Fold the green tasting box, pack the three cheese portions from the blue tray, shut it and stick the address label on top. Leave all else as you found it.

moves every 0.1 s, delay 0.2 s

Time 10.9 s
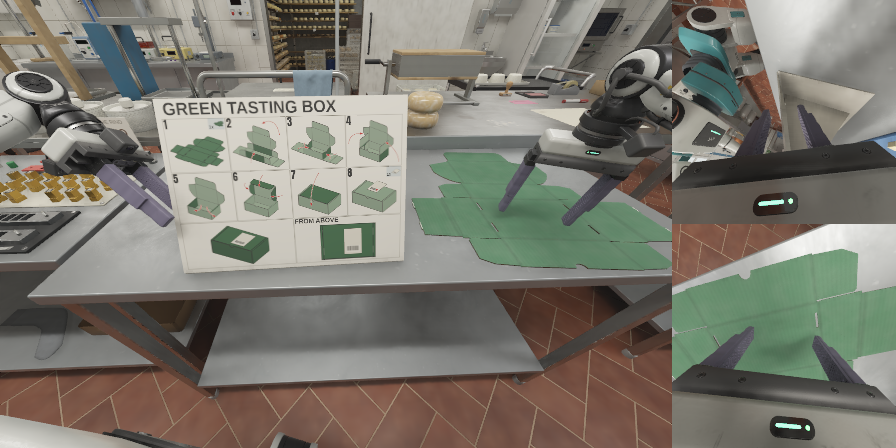C542 R611580347503600508409500541110e609530269 L431568328569564467495550586050e374539278 E513541

L505504497500500500460
hold
L500501501
hold
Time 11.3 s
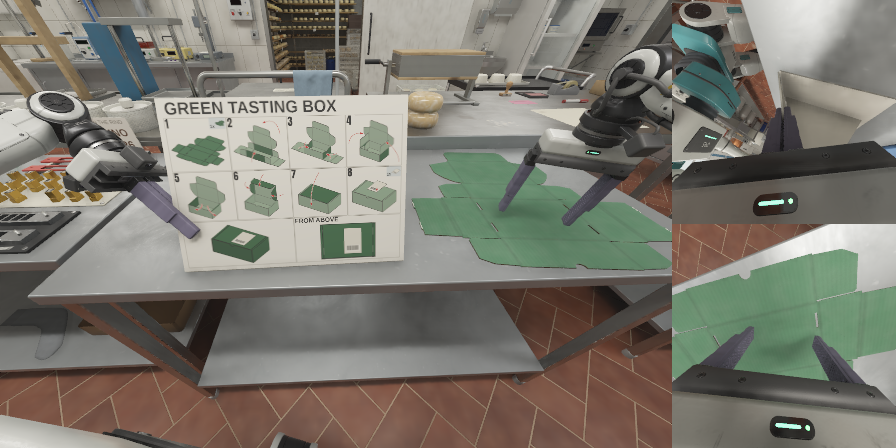C542 R611580347503600508409500541110e609530269 L437573325569564467495550586003e372540276 E513541

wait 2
L499501500
L492501496500498500500
L483501491500496500500
L473501482501491500500
L467501474501488499500
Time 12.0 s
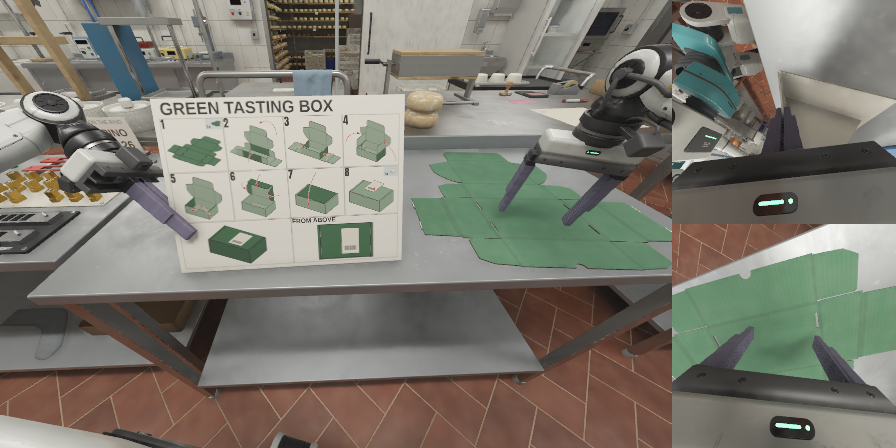C542 R611581347503600508409500541110e609530268 L435573324569565468493550586003e371540275 E513541

L467501469500486499500
L470501468500486499500
L473501467500486499500e493496438
R500502500 L474501466500485499500e498500438
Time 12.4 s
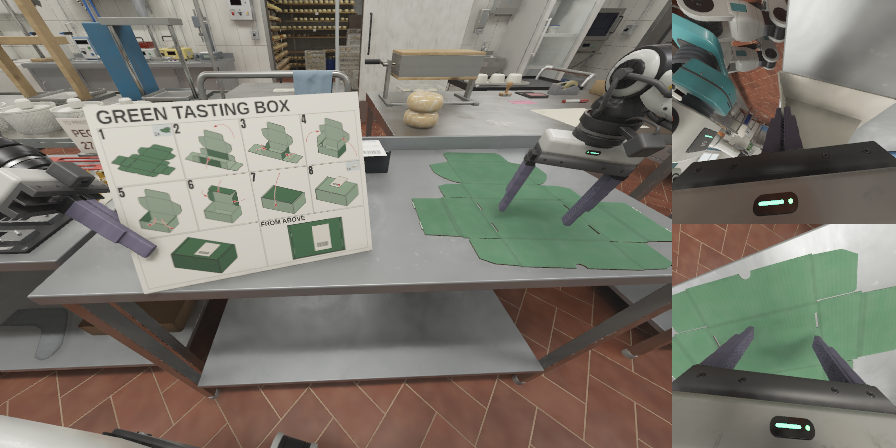C542 R611581347503600508409500541110e609530269 L420573311574565483475550583003e363538248 E513541

R499509500 L477501467501485499500e504499439
R499518500 L479501469501485499500
R500520501 L480501471500486499500
R500514501 L481501473499486499500
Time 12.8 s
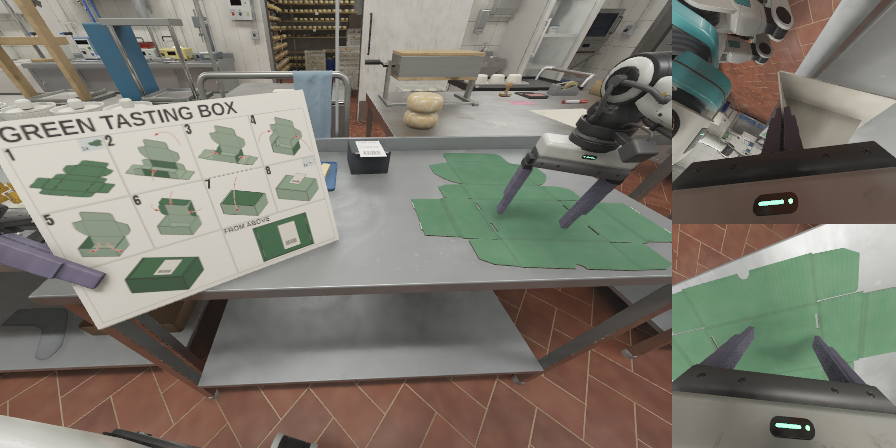C542 R610583347503600508409500541110e610530268 L411573299576565500458549576003e363537228 E513541

R500510500 L481501475499487499500
R499507500 L481501477500487499500
R494506500500501500500 L481501480500487499500
R486506500500502501500 L481500484499487499500
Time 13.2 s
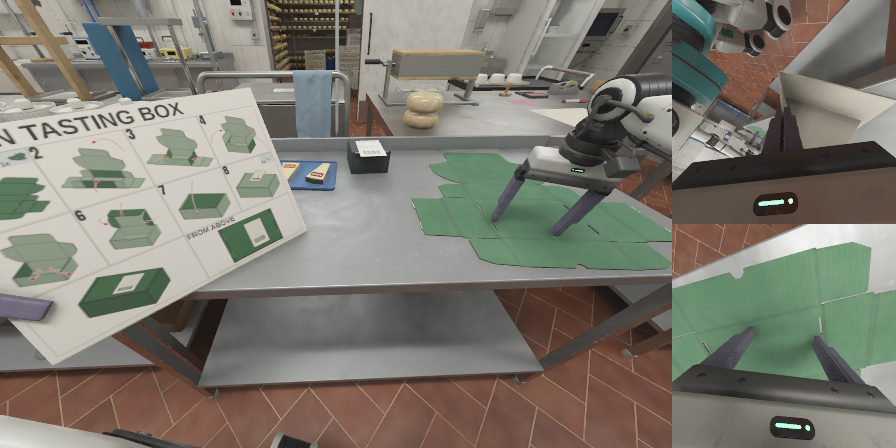C542 R610589348504600508409500541110e610534268 L403573288575565516443550566003e369536207 E513541

R476506501499503501500 L480500490499488499500
R469506501499504501500 L479501497500488500500
R467506501499504501500 L482501507500488500500
R466506501500504501500 L486500514500489500500e501508498
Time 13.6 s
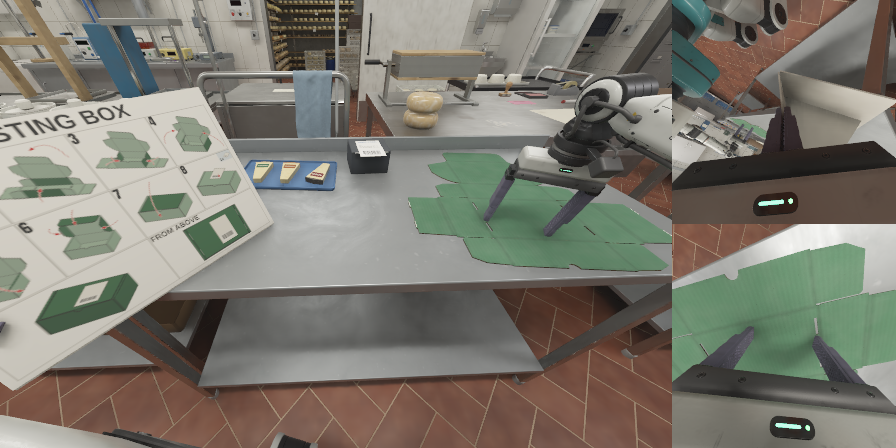C542 R603589348504600508411500545110e609534269 L393573282570564531431550552003e377536193 E513541

R466505501500504501500 L492500514500491500500e499513500
R466505501499504501500 L498500512500493500527e500512500
R466505502499504501500 L501501508500496500500
R467505501500503501500 L501501503
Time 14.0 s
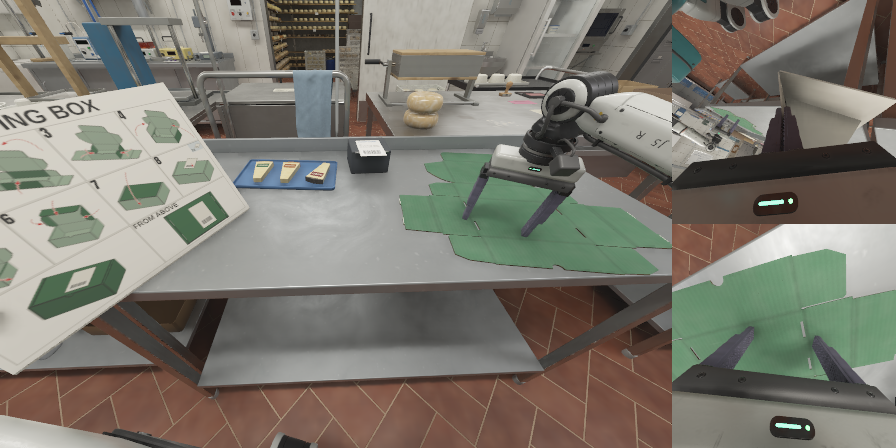C542 R590588348505600508414500551110e606534272 L389573287565565540424550542003e377540193 E513541

R466505501500503500500
R467505501500504501500 L499499500
R472505501499503501500 L490489494
R479504500499502501500 L479479487e498503503
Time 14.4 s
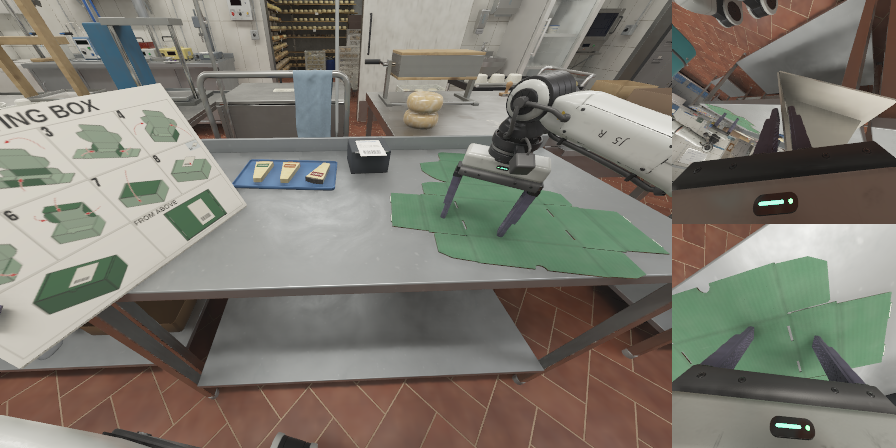C542 R577588349505600508417500555111e601533275 L389573287564565541424550541030e378540193 E513541

R488498500 L473474483e497506504
R496489499500500500460 L474473482499499501500e497498503
R508470498500500500460e500494499 L487481484494494506500e504490494
R517456496500499501460e504475493 L500490486489488511500e510493487
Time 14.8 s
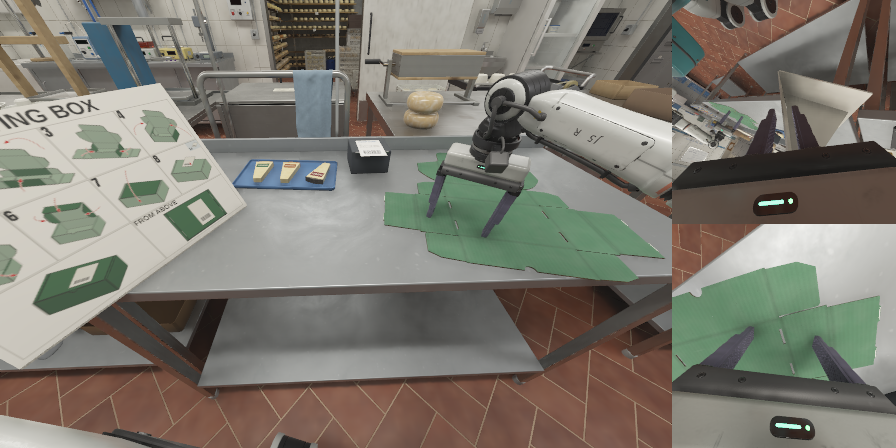C542 R571588349505600507418500557110e599533277 L380564281564565542423550541030e377541193 E513541

R524459494501492500460e510473489 L506494487487485514500e511497486
R529465492501483500460 L506495487487484514500e507500492
R533474489501476500460 L506495488487484514500e504501495
R534479489501475499460 L505495488487484514500e502495498
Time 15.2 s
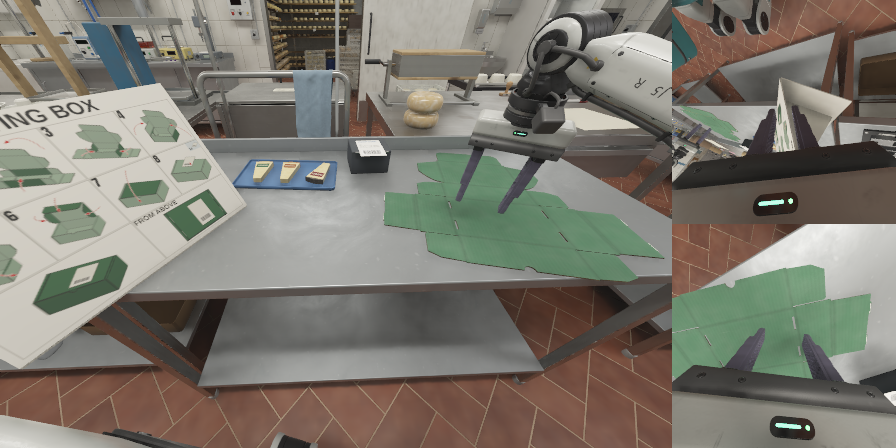C542 R579571347504600508413499549070e601525274 L379559275544581540410540518030e380538189 E513541

R521488493501484499460 L506494487487485514500e500488501
R507496498500494500474 L506495488488486512500e499485503
L503497493492491507500
hold
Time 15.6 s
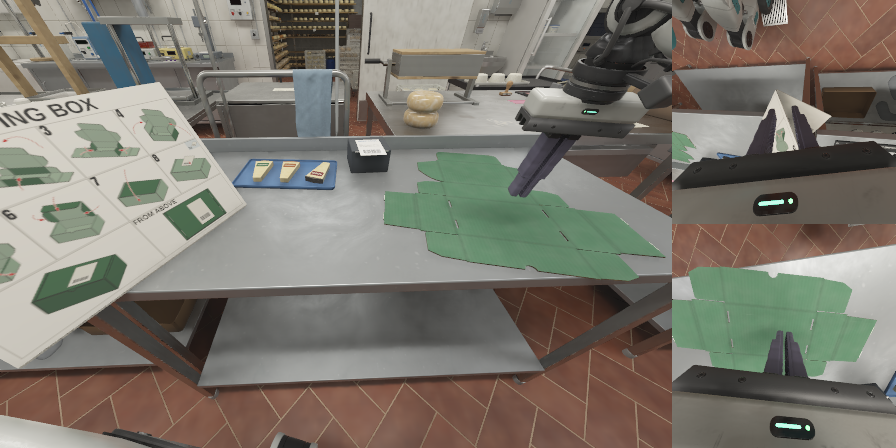C542 R590563343502599511403499523000e608522268 L382556269513595529402517487030e381534188 E513541

hold
hold
B497500496
B487500486
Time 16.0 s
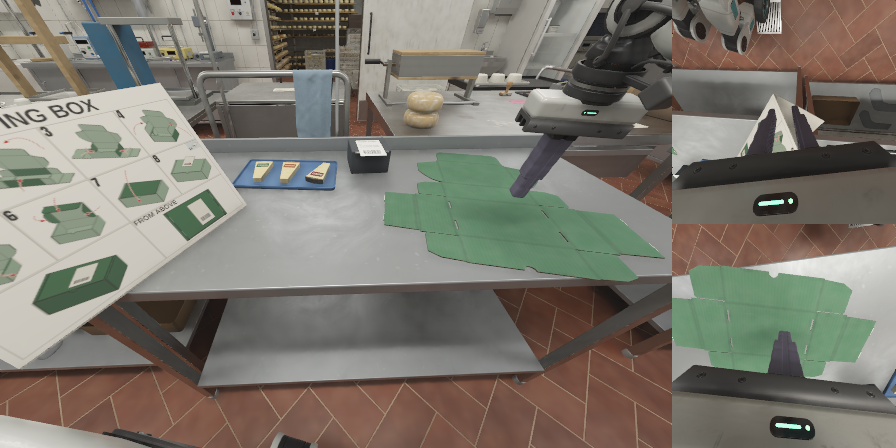C542 R590564343502599510403499523000e608522268 L382556269510596526403515483030e381533188 E513541

B474501471
R501498497 L501500499 B460502456
B450502445
R501499498 B443503437
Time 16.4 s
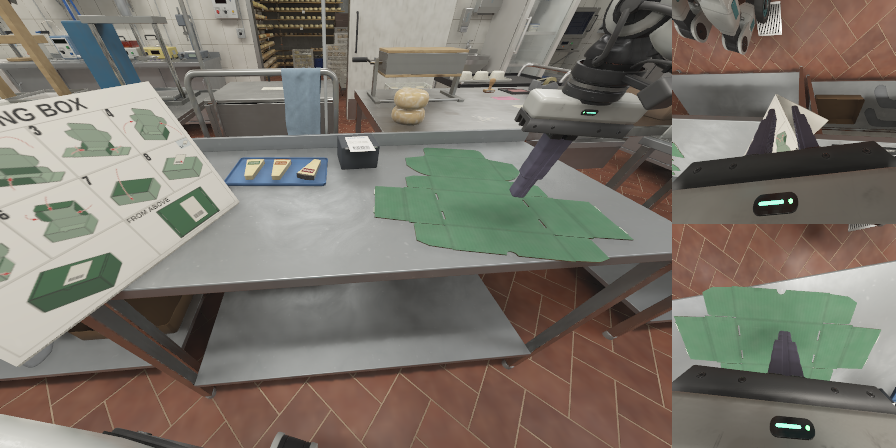C542 R590564343502599510403499523000e607522272 L382556269510596526403515484030e382533188 E513541

R501500499500501500500 L500500500 B439504432
B439504432
B442503435
B449503442
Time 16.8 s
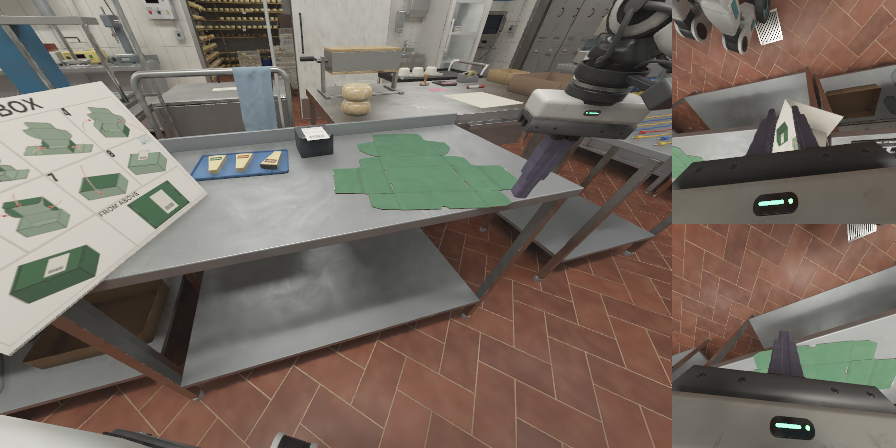C542 R591564343502599510403499524000e607522274 L382556269510596526403515484030e382533189 E513541

R499500501 B458502453
B470501466
B484501481
R500501502 L500500500 B497500493
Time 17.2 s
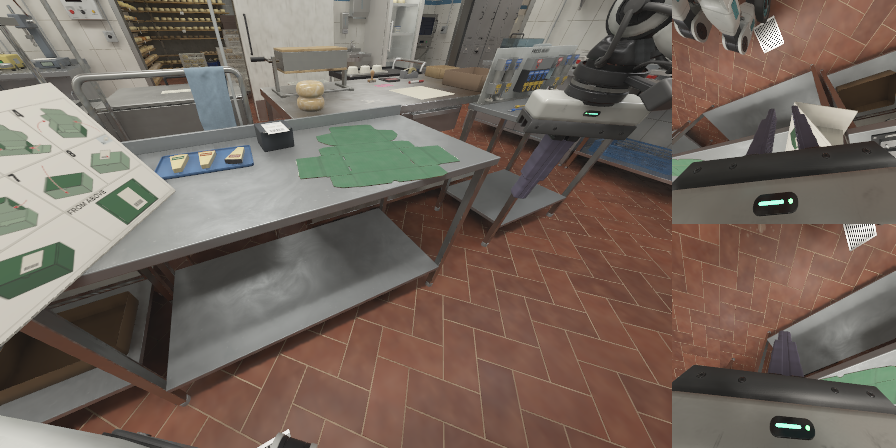C542 R591563343502599511403499524000e608522271 L382556269510596526403515484030e382533189 E513541

R499501502 B509500497
R499501501 L500500500 B520500493
B529500487
R500501501500499500500 B538499482
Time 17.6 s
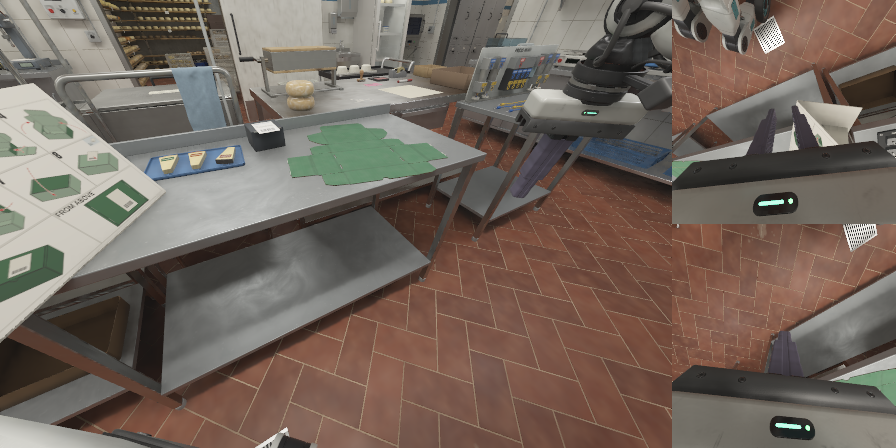C542 R590563343502599511403499524000e607522268 L382556269511596527403515484030e381533187 E513541

B546499479
B553499476
R501501501 L500500502 B558498473
R501501500 B563498471
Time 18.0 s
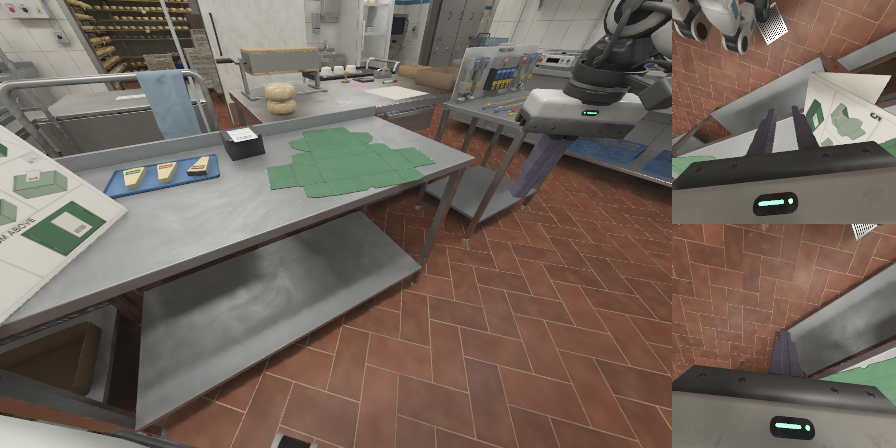C542 R590563343502599511403499523000e607522266 L382556269511596527403515484030e381533184 E513541

B566498469
B567498469
B567498469
B565498470
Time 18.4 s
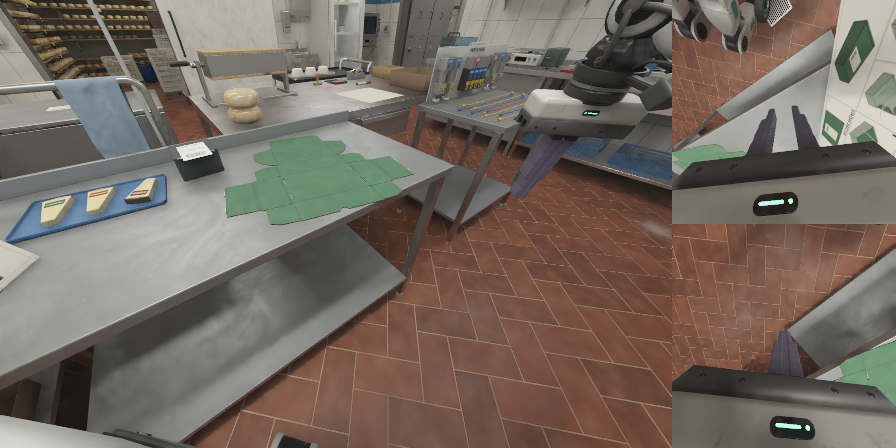C542 R590564343502599511403499523000e606522265 L382556269511596526403515484030e381533183 E513541

B562498471
B557499473
B551499476
B544499480
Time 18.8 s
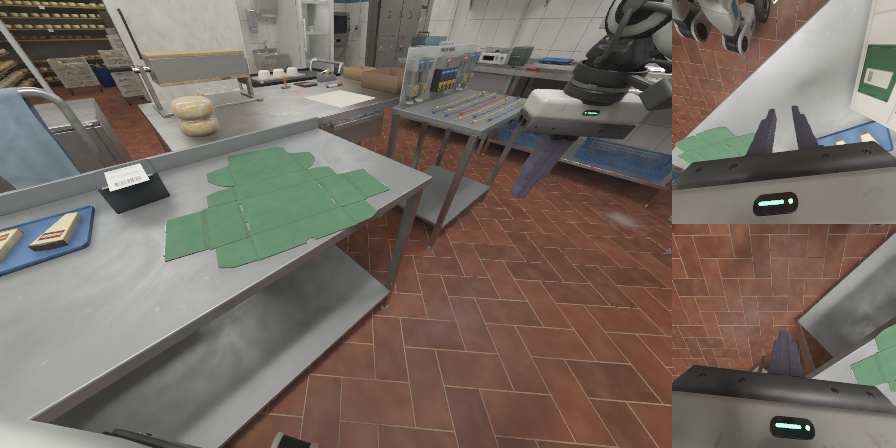C542 R590564343502599511403499523000e607522266 L382556269511596526403515484030e381533184 E513541

L500500499 B536499484
R499499500 L500500498 B526500488
B516500492
B506500498
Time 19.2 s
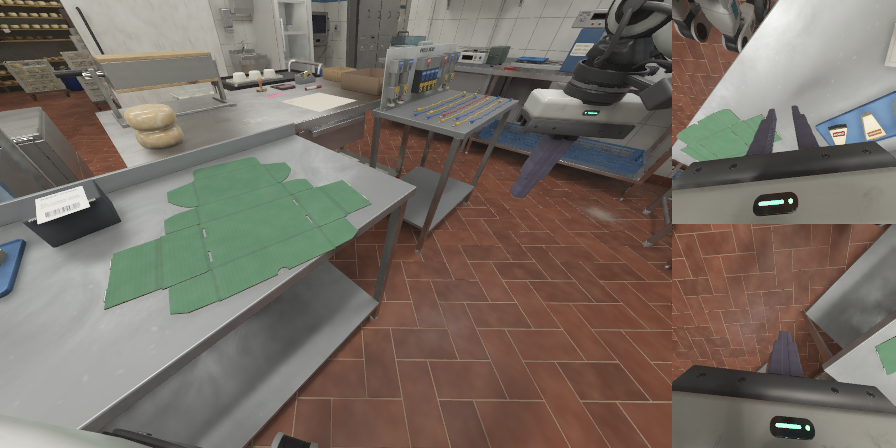C542 R590564343502599510403499523000e608522268 L382556269510596526402515484030e381533188 E513541

B501500506
B500500516
B502500528
B504500539
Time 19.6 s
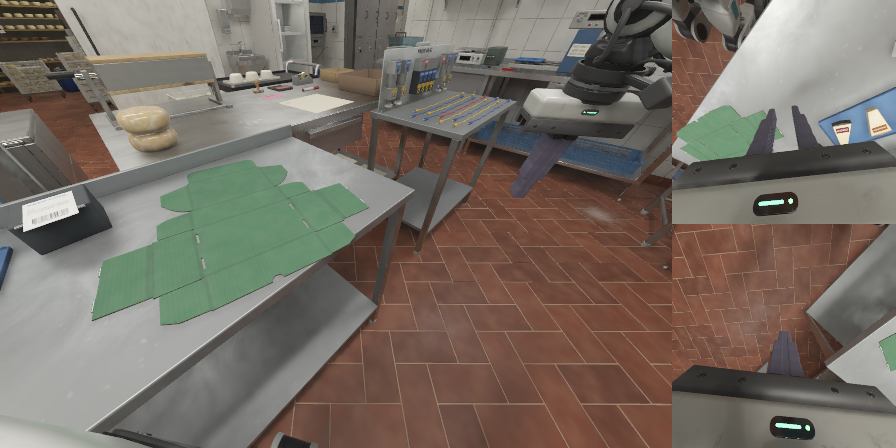C542 R590563343502599511403499523000e608522268 L382556269510596526403515484030e381533188 E513541

R499501501 L499500500 B505500549
B505501558
R499500500 L499500499 B505501565
R499499500 B505500571
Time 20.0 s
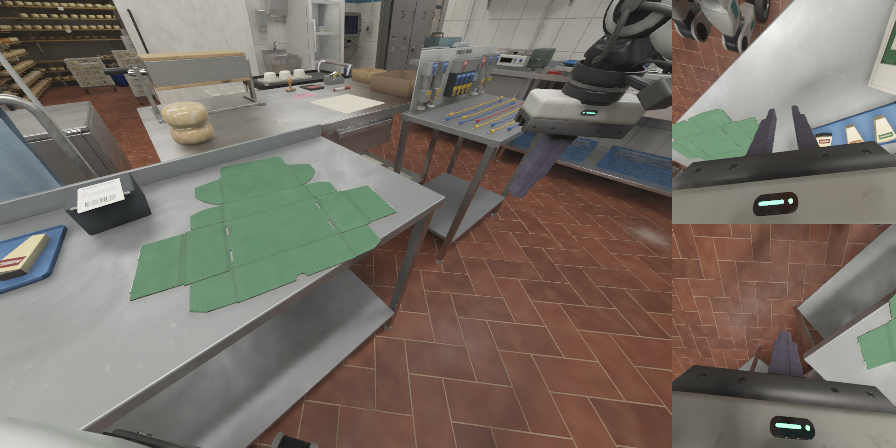C542 R590564343502599510403499523000e607522268 L382556268510596527403515484030e381533188 E513541

B505500575
B506500577
B506500577
B506501576
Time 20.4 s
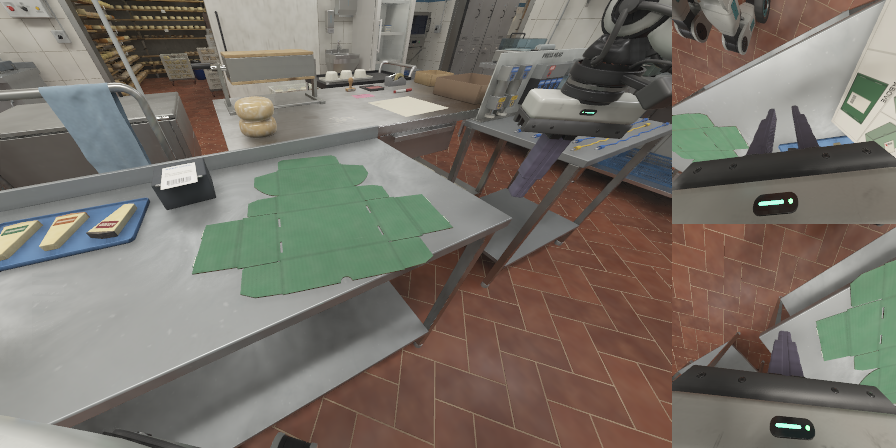C542 R590564343502599510403499523000e607522268 L382556268511596527403515484030e381533188 E513541

R500500500 B506501573
B505500568
B504500561
B504500553
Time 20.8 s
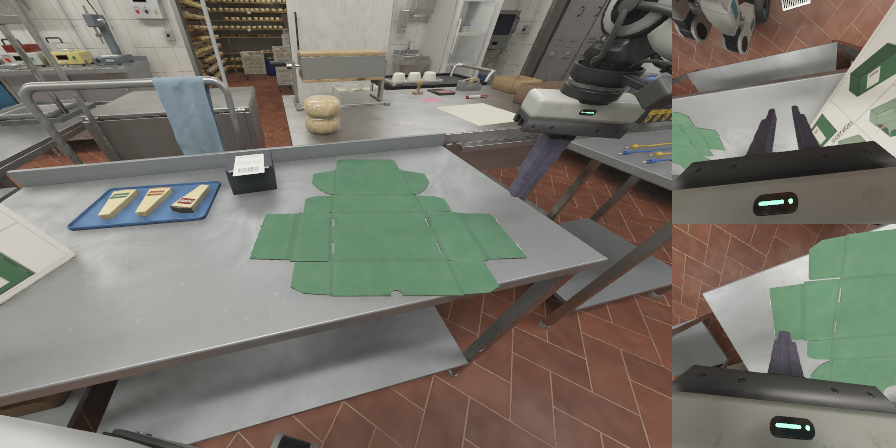C542 R590564343502599510403499523000e607522268 L382556268511596527403515484030e381533188 E513541

B504500544
R501500500 L501500501 B503500534
R501500499 B501500522
R501500499 B500500511
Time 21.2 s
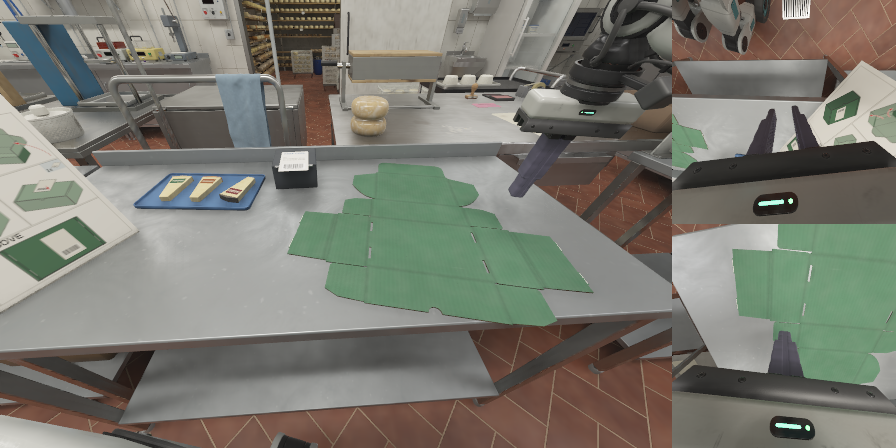C542 R590564343502599510403500523000e607522268 L382556268511596527403515484030e381533188 E513541

R501500499
L501500501
hold
hold
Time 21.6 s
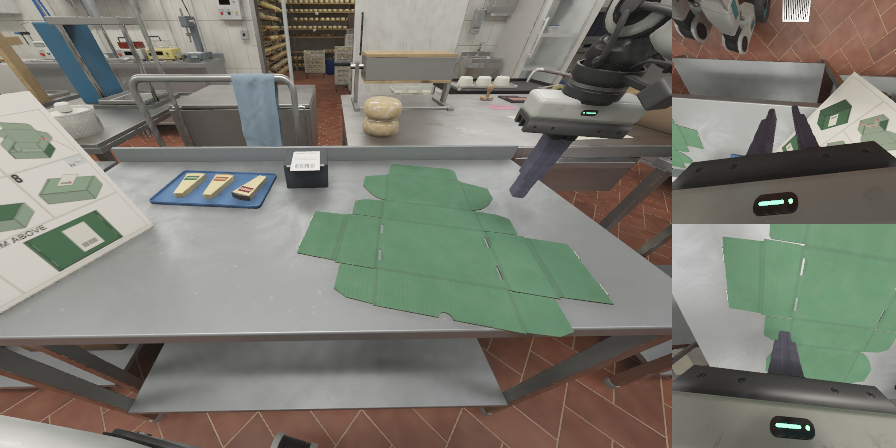C542 R590564343502599510403499523000e608522268 L382556269511596527403515484030e381533188 E513541

R514507500499500500500 L511504525499502501470
R528515500498499500500 L522507550499504502500
R534520501497499500500 L527509560498504502500
R533520500497499500500 L526509559499504501500
